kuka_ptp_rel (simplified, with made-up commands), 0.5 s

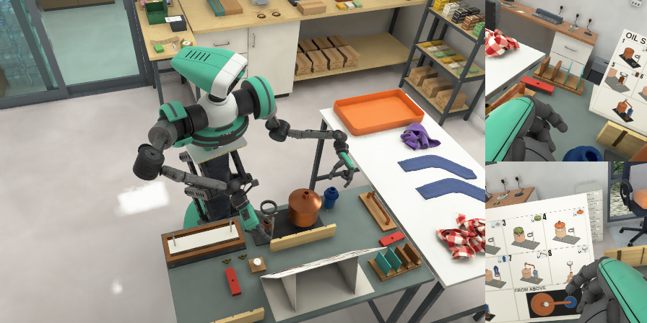R joints 116 40 -126 115 -152 48 -24, 570 -51 198, 35 62 -71, 87 -50 -1, 43, tips 15 7 125, 14 86 125, 6 43 74, -10 40 66, -22 39 60. L joints 0 23 37 106 72 -72 16, 469 390 148, 31 -75 -58, -93 -38 0, 40, tips 15 -9 125, 15 -85 126, 6 -43 74, -10 -40 66, -22 -39 60. Torso joints 251. Base. Camera 1293 -584 1466, -61 35 -71, 49 87 1

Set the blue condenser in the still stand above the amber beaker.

R: PTP_REL {A1 -2.18, A2 1.88, A3 1.80, A4 -0.67, A5 -0.45, A6 -1.28, A7 -2.83}
R: GRIP(43.2)
L: PTP_REL {A1 0.01, A2 0.06, A3 0.07, A4 0.26, A5 0.01, A6 -0.09, A7 0.23}
L: GRIP(40.9)
SET_torso({t1 -1.2})
